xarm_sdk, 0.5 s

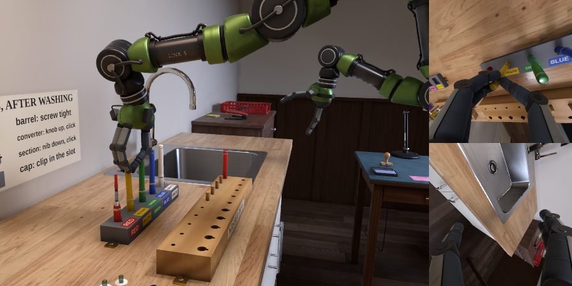R 393 -338 202, 67 -27 -70, 64 -26 72, 126, tips 0 -75 146, 12 74 147, -12 74 147. L 715 304 142, 5 24 -97, -40 -89 -24, 0, tips 0 7 144, 12 -8 146, -12 -12 146. Base. Camera 306 1034 365, 27 -94 -20, -96 -28 2
right.set_servo_cartesian([393.2, -337.6, 201.5, 134.1, -0.2, 67.8])
right.set_gripper_position(850)
right.move_thumb(0.0, -74.9, 145.6)
right.move_index(11.5, 73.7, 146.7)
right.move_middle(-11.5, 73.7, 146.7)
left.set_servo_cartesian([715.0, 304.3, 141.7, -166.2, 3.0, -23.3])
left.set_gripper_position(0)
left.move_thumb(0.0, 6.8, 143.8)
left.move_index(11.5, -8.2, 145.9)
left.move_middle(-11.5, -12.0, 146.2)
base.move(0.0, 0.0, 0.0)

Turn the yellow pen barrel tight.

right.set_servo_cartesian([393.0, -339.0, 201.2, 134.1, -0.3, 67.9])
right.move_index(11.5, 73.6, 146.8)
right.move_middle(-11.5, 73.6, 146.8)
left.set_servo_cartesian([711.5, 303.8, 141.0, -162.7, 22.9, -95.0])
left.move_thumb(0.0, -5.5, 137.6)
left.move_index(11.5, 1.8, 140.9)
left.move_middle(-11.5, 0.4, 141.7)
base.move(0.0, -0.1, 0.0)
